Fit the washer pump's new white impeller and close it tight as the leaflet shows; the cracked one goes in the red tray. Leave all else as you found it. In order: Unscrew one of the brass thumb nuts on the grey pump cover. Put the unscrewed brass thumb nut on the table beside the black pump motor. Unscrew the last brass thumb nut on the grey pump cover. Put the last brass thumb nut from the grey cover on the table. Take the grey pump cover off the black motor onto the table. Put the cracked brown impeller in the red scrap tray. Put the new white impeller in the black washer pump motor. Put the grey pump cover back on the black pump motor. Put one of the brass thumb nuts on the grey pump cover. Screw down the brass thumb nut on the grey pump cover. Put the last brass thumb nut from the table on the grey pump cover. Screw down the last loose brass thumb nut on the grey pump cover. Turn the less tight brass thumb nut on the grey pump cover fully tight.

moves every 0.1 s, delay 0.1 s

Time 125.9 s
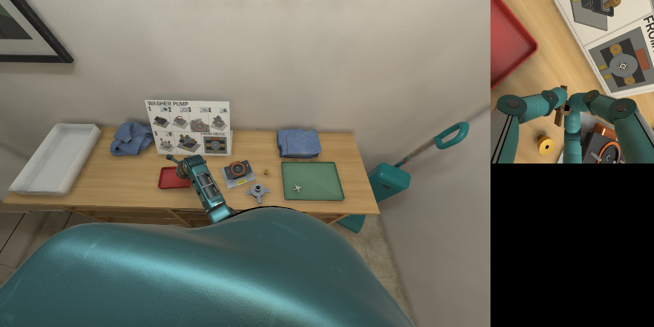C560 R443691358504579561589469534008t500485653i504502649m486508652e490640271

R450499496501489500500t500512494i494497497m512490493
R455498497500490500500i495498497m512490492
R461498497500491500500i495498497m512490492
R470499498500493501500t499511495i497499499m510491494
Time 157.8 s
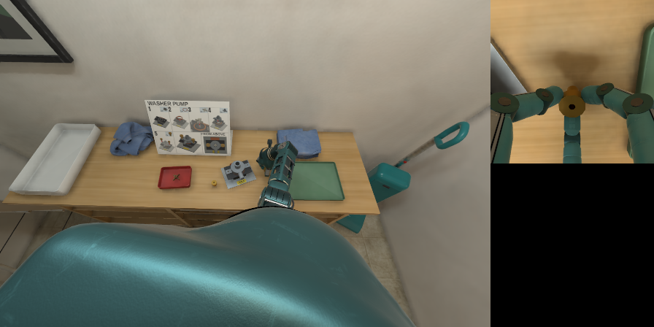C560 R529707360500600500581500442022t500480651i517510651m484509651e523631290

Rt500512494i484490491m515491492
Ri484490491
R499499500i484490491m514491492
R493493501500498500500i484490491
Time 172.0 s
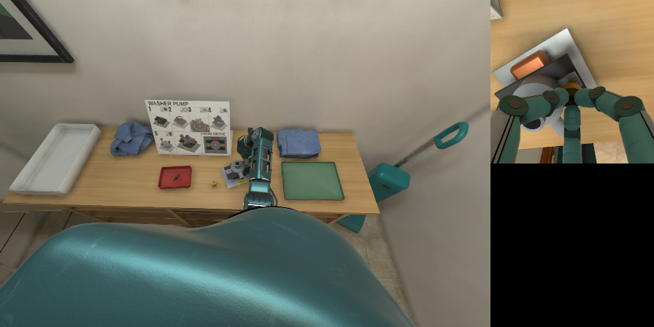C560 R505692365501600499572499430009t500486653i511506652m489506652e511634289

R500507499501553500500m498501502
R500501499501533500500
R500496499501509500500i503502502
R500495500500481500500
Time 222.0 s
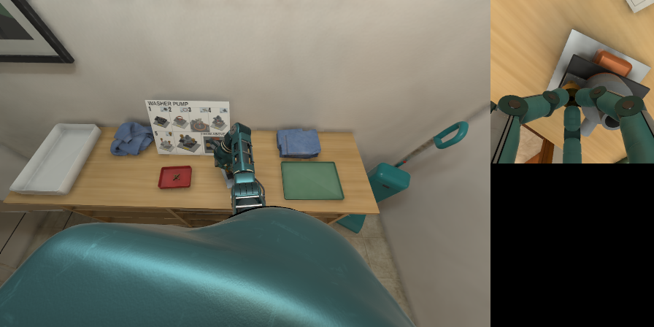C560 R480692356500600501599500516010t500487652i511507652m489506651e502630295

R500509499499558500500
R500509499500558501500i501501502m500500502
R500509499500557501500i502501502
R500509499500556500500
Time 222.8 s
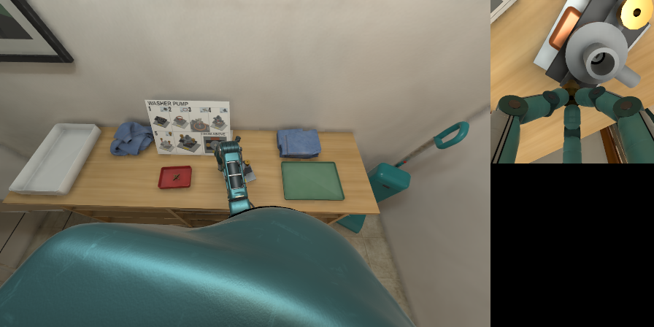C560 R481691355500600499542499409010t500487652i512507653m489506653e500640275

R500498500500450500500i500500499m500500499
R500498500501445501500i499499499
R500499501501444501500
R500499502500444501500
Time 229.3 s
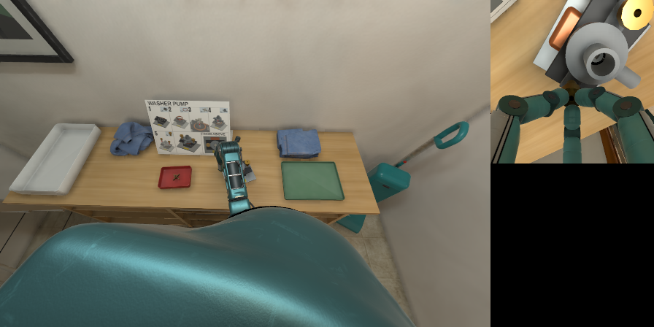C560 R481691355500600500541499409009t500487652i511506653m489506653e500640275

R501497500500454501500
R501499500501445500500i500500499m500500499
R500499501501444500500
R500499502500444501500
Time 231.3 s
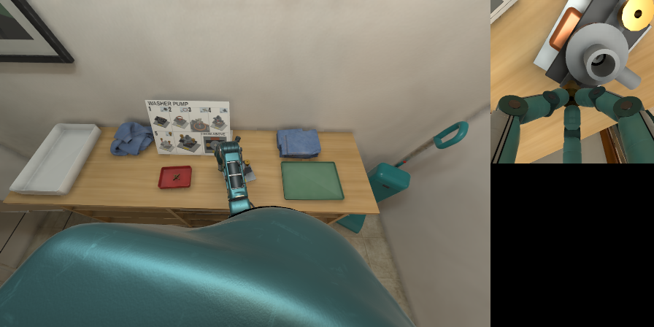C560 R480692356500600500540500409009t500487652i511506652m489506652e500640277

R499509500500501500500m499501501
hold
Ri502501502
R499508500
R499502500m498501502
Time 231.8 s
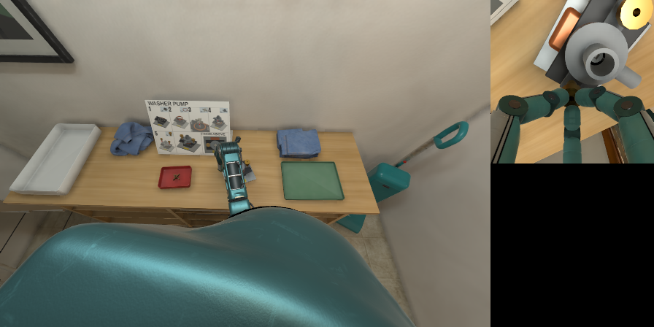C560 R480692356500600500540500408009t500487652i511506652m489506652e500640276

R499497500500495500500i503502502
R500496500499475500500
R500497500500456500500i501501500
R501498500501446501500i499499499m501500499
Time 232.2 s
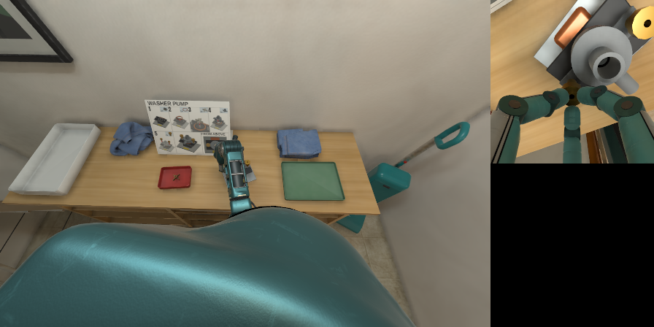C560 R481691355501600499561499421012t500487652i513508654m487507654e501640275

R501499501501444501500
R500500502500444501500
R499500502499443500500
R500500502500443500500
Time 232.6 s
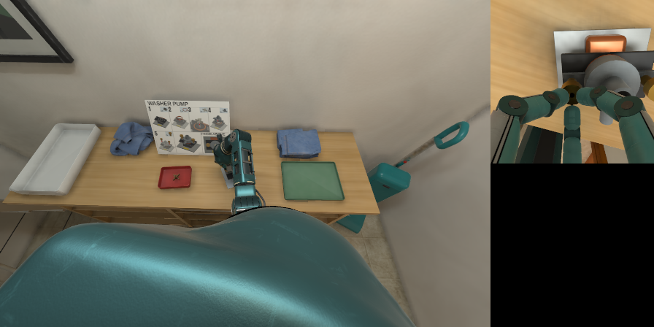C560 R480691355500600500598500480011t500487652i512507653m488507653e503635286

R500501501500449501500
R500506499499470501500
R500510499499495500500
R501510499500524499500
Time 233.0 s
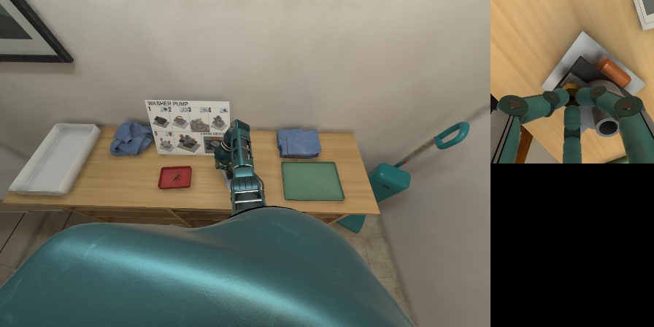C560 R480692355499600500588501547010t500487652i512507653m489507652e502627298

R501510499500546499500
R501510499499556500500
R501509499499557501500
R500509498499558501500
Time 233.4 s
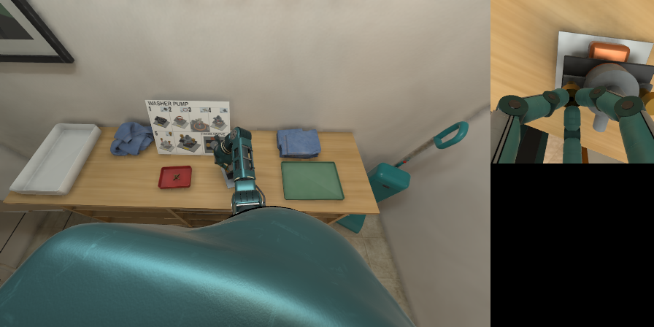C560 R480692357500600500599500485010t500487652i511506652m488507652e503633290

R500509498500558500500
R500509498500557500500
R499508499500551500500
R499502499500532501500
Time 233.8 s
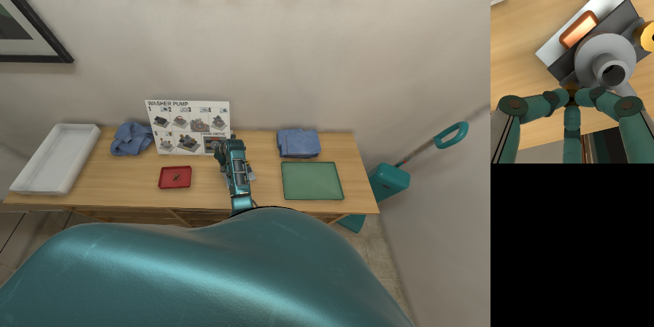C560 R480692356500600500557500418010t500487652i511506652m489507652e501639278

R499497499501509501500
R500496500501481500500m499501501
R500497500500457500500
R501498500500446500500
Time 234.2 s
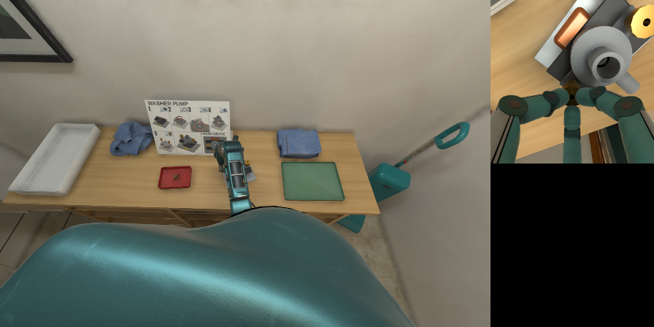C560 R481691355500600499559499419010t500487652i512507653m488507653e501640275

R500498501501444501500
R500499502501444501500
R500500502500444500500
R500500502500444500500
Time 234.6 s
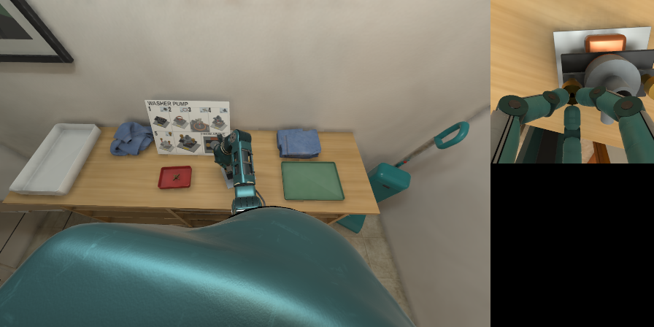C560 R480691355500600500599500489011t500487652i512507653m488507653e503636285

R500500501499447500500
R500506500499466501500
R500511500500492501500
R501510499500522500500
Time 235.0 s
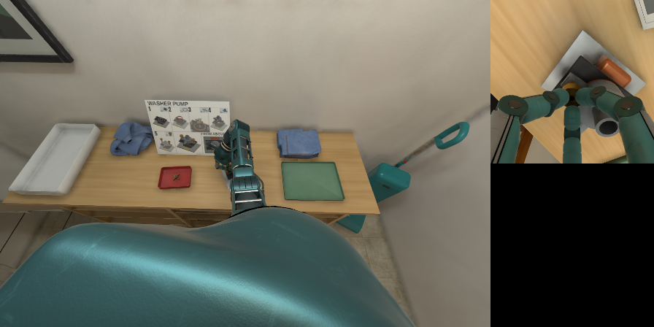C560 R480692355499600500588501547010t500487652i511506652m489507652e502627298

R501510499499544499500
R501510499499555500500
R500509499499558500500
R500509498499558500500
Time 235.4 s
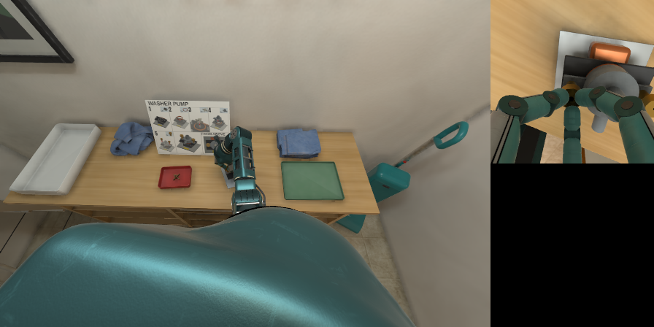C560 R480692356500600500599500487010t500487652i511506652m488507652e503633291

R500509498500558500500
R500509498500557500500
R500508499501553501500i502501501
R499503499501535501500
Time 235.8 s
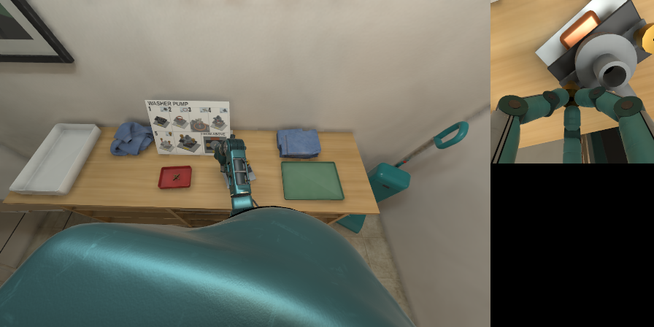C560 R481692356500600499558499419009t500487652i511506652m489507652e501639279

R499497500500512500500i502501502
R499496500500483500500i502501502m499501502
R500496500501459500500m499500501
R501498500501447500500i499500499
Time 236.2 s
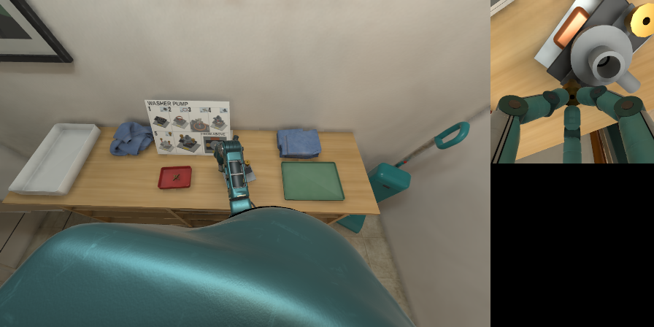C560 R480691355500600499558499418012t500487652i513507654m488507653e501640275

R501498501501444501500m501500499
R500499501500443501500
R500500502500443500500
R500500502500444500500
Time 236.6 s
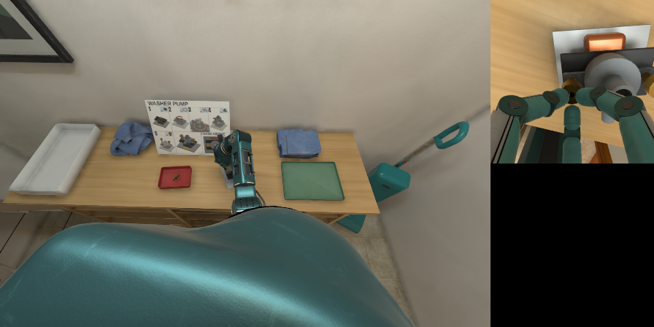C560 R480691355500600500597500477010t500487652i512507652m489507653e503636285

R500500501499447500500
R499505500499465501500
R500511500500489501500
R501510500500518500500
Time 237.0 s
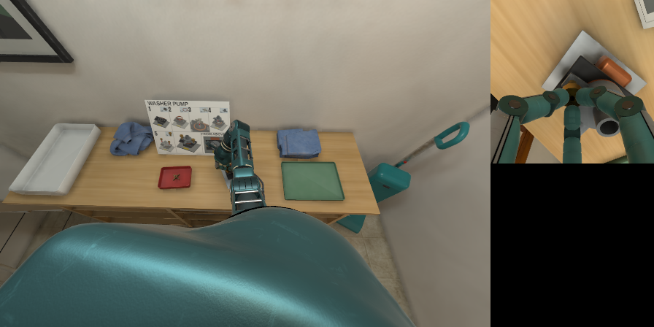C560 R480692355499600500588501547009t500487652i511506652m489506652e502627298

R501509499500542499500
R501509499499555499500
R500509499499558500500
R500509499499558501500i501501502m498501502
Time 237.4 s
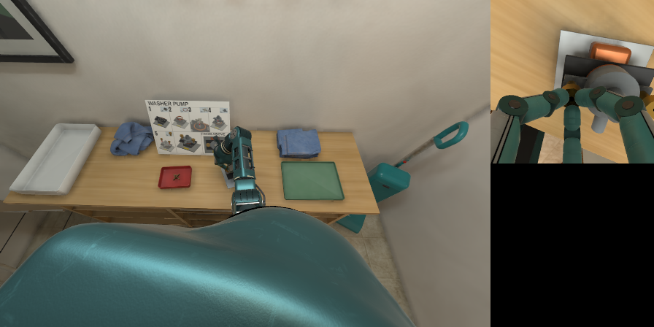C560 R480692356501600500599499489009t500487652i511506651m489506651e503633291

R500509499500558501500
R500509499500557500500
R500509499500554500500i503502502m498501502
R499508499501537500500
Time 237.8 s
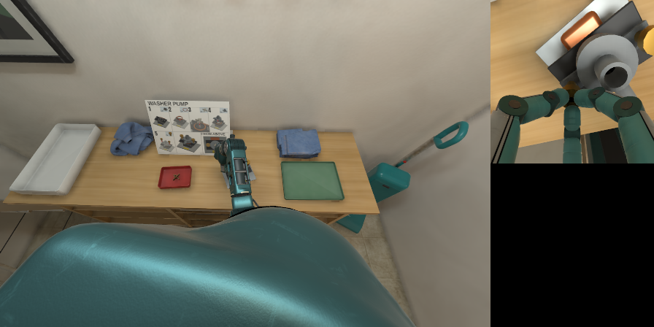C560 R480692356500600499567500426008t500487652i510506651m489506651e501639279

R499508499501516500500i503502503m498501503
Ri504502503m497502503
hold
hold
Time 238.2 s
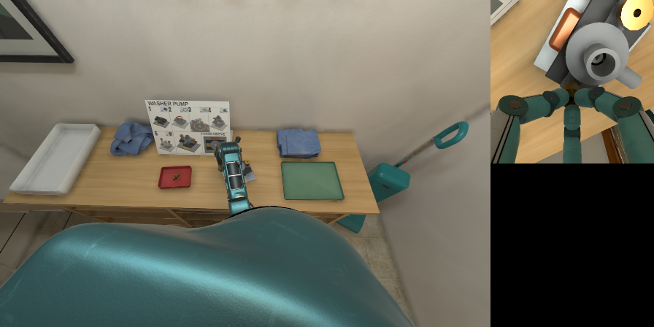C560 R480692356500600500540500408008t500487652i510506652m490506652e500640276

R499504500
R499497500500499500500i505503503m496502503
R500496500500482500500
R500497500500460501500i503501501m498501501
R501498500500448501500i498499498m501499498
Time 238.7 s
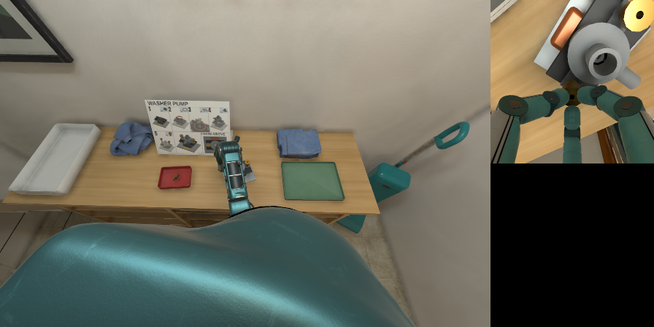C560 R481691355501600500549499413013t500487652i514508655m487508655e501640275

R500498500501444501500m502499498
R500500501500443500500
R500500502500444500500
R500500502500444501500
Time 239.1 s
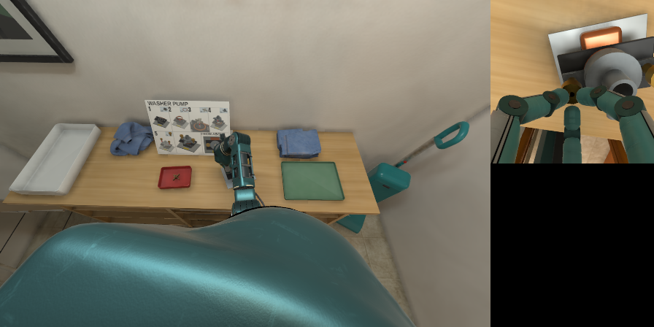C560 R480691355501600500597499475011t500487652i512507653m488507653e503636285

R500500501500446501500
R500504500500463500500
R500510500
R500510500499515500500
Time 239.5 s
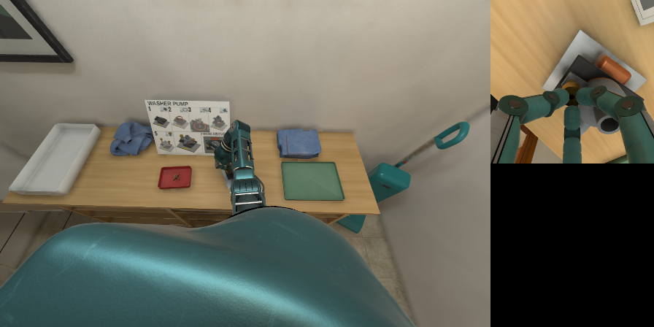C560 R480692355500600501589500545011t500487652i512507653m488507653e502627297

R500509500499541500500
R500509499499554500500i500500501
R500509499499557500500
R500509499500558500500
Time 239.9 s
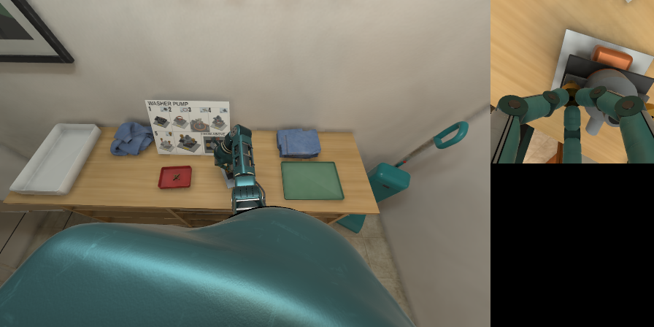C560 R480692356500600500600500502010t500487652i511507652m489507652e503632291

R500509499500558500500
R500509499500557500500
R500509499500555500500
R499504499501539501500
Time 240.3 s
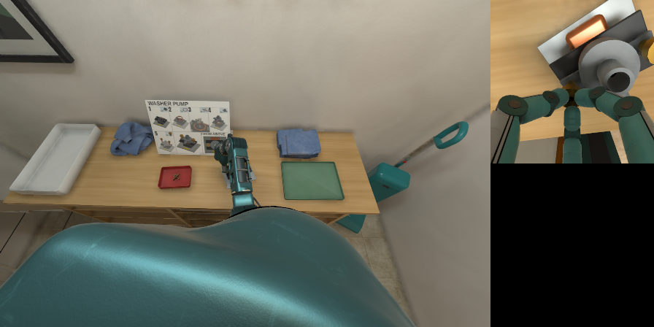C560 R480692356500600499569499427010t500487652i511506652m488507652e501639279

R499498499501517501500i502501502m500500502
R499496500500489500500
R500496500500463500500m500500501
R501498500501448500500i500500499m500500499
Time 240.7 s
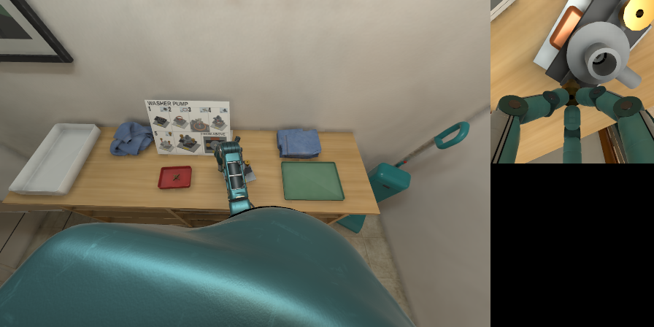C560 R481692355500600499543499410011t500487652i512507653m488507653e501640275

R500499501501444501500
R500499501500443501500m500500499
R500499502500444501500
R500500502500444500500
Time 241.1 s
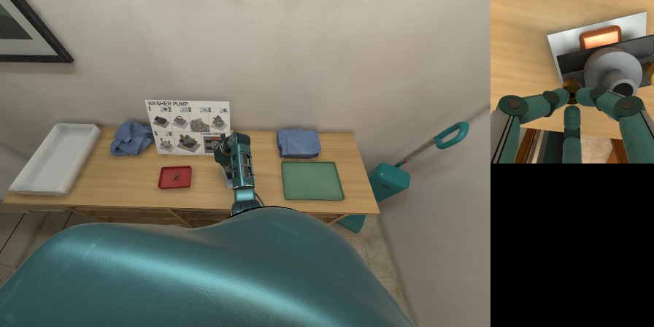C560 R480691355500600500596500473011t500487652i512507652m488507653e503636285

R500500501500444500500
R500504500500460501500
R500510500
R501510500500513500500
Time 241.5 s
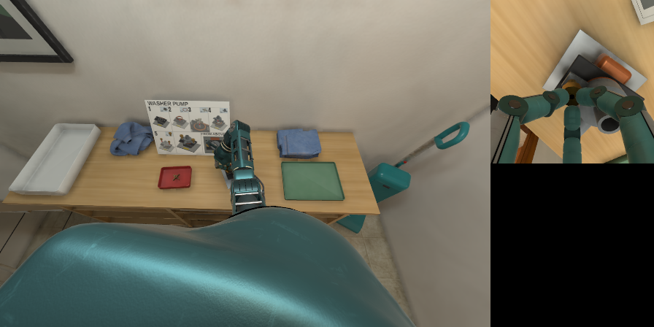C560 R480692355499600500589500545011t500487652i512507652m488507652e502627297

R500509500499539499500i500500501
R500509500499553499500
R500509499499557500500
R501509499500558501500
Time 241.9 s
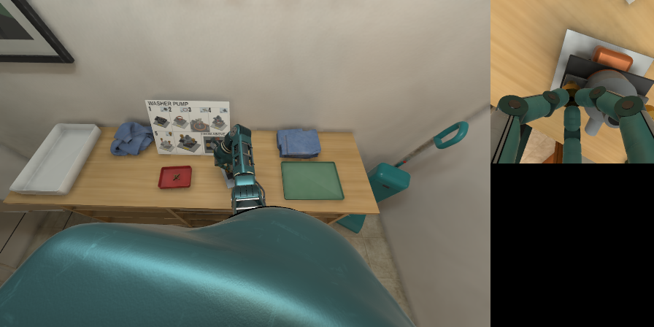C560 R480692357500600500599500514010t500487652i511506652m489507651e503632292

R500509499500558501500i502501502m500500502
R500509498500557500500
R500509499500556500500
R499505500500542500500i503502502m499501502
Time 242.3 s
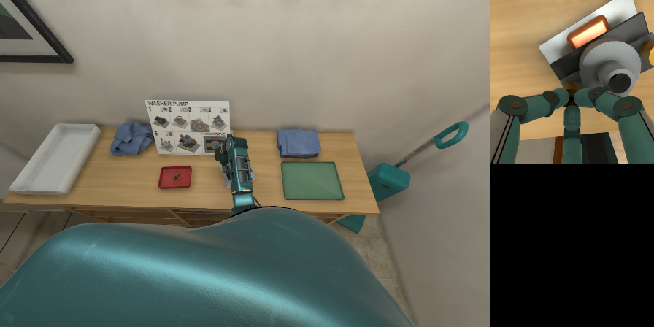C560 R480692356500600500570500429009t500486652i510506652m489506652e502639280

R499498500501520500500
R500496500501491500500
R500497500501464500500
R500498500500449500500i500500499m500500499
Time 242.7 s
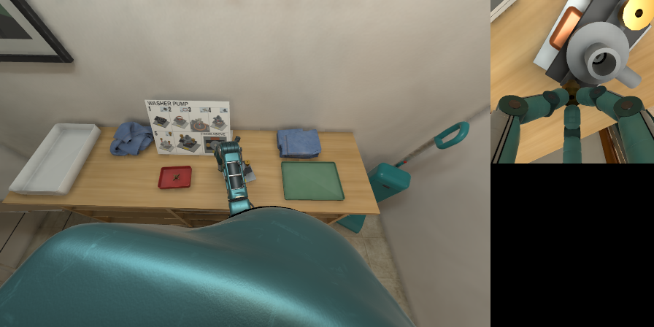C560 R481692355500600499542499409011t500487652i512507653m489507653e501640275

R500498500500445501500i499499499
R501499501500444501500
R501500502500444501500
R500500502500443501500
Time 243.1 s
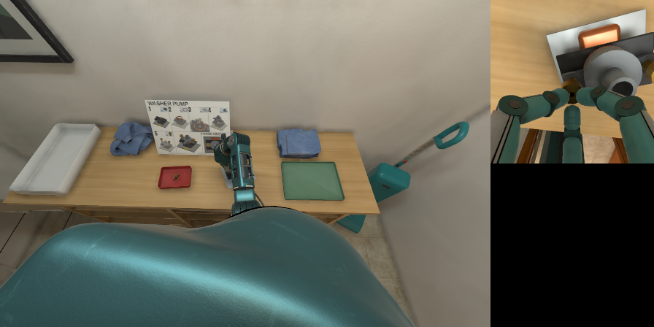C560 R480691355501600500595499470010t500487652i512507653m489507653e503636284

R500499502500444500500
R500503500500459500500
R499510500500481500500
R500511500500509500500
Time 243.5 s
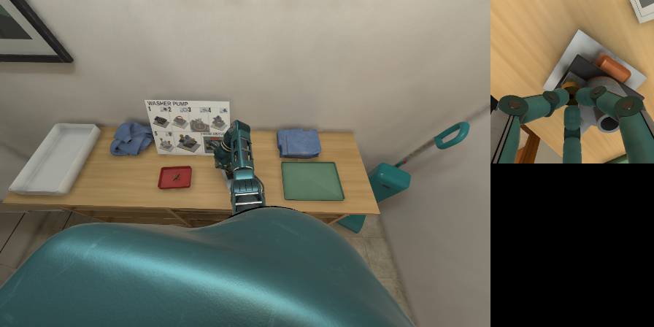C560 R480692355500600500590500544010t500487652i512507653m488507652e502627297

R500509500500536500500
R500509499499553500500
R500509500499558500500
R500509499499558500500
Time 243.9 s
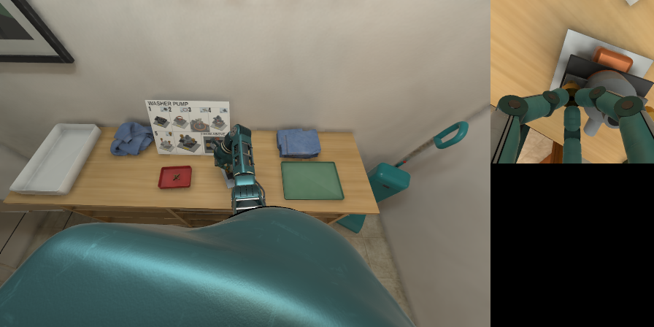C560 R480692356500600501600500506010t500487652i511506652m488507652e503632292

R500509499500557500500
R500509499500557500500i502501502m500500502
R500509499501556500500
R500508500501543501500
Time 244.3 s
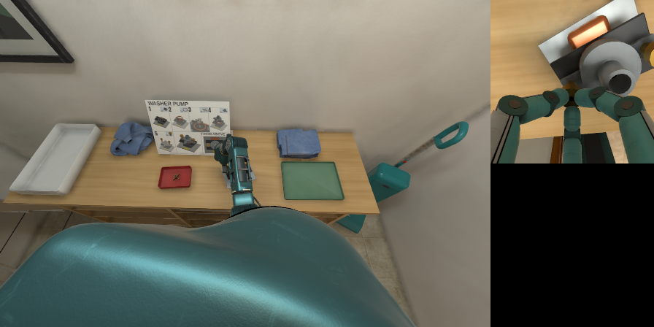C560 R480692356501600499572499430010t500487652i510506651m488507652e502639280

R500509500501522501500i503502502
hold
hold
R500502500
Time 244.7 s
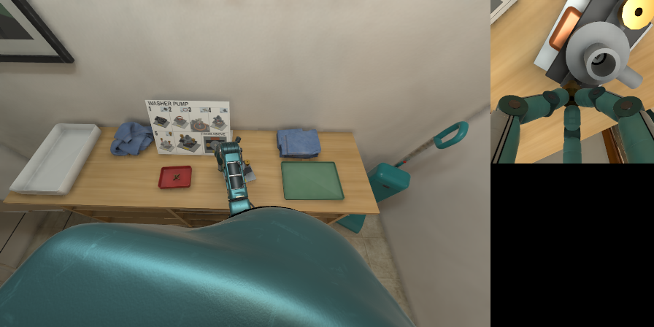C560 R480692356499600500540500408009t500487652i511506652m489506652e500640276

R500497500500497499500m499501502
R500496500500478499500i503502502
R500497500500457500500
R501498500500446501500i499499499m500500499
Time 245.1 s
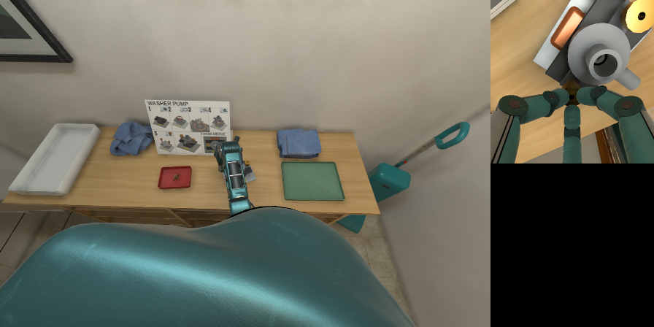C560 R481691355501600499552499414012t500487652i513508654m488507654e501640275

R500498501501444501500
R500499502501444501500
R500500502500444501500
R500500502499444500500
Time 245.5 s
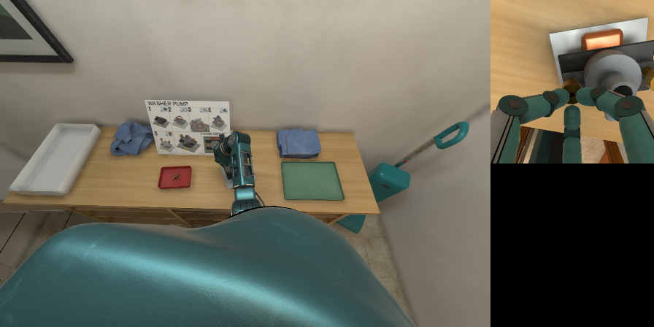C560 R480691355500600500598500478011t500487652i512507653m488507653e503636286

R500501501500447500500
R500506500500467500500
R500511499499492500500
R500510499499521500500
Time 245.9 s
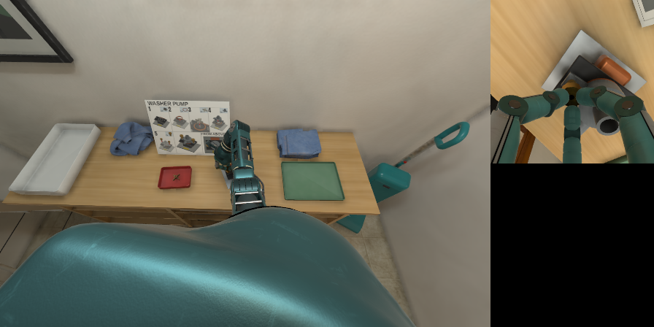C560 R480692355500600500589500546010t500487652i512507652m489507652e502627297

R500510499500544500500
R500509499499555500500
R500509499499558500500
R500509499499558500500t500500501
